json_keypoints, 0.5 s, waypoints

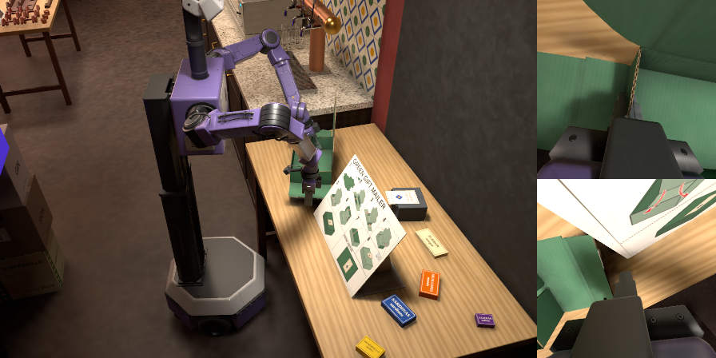R 443 -212 55, -1 -8 -100, -14 -99 8, 0. L 523 219 20, 45 -6 -89, -14 -99 0, 6. Base. Camera 301 -1591 1279, -1 78 -62, 100 -1 -3
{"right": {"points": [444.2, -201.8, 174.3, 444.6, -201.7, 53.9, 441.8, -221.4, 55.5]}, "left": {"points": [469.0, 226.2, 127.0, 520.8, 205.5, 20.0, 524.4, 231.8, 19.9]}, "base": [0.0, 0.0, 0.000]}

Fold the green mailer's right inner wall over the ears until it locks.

{"right": {"points": [446.0, -200.4, 142.4, 447.6, -184.3, 23.1, 444.7, -204.5, 22.1]}, "left": {"points": [469.1, 226.4, 118.8, 521.3, 209.1, 11.7, 524.1, 228.9, 11.8]}}
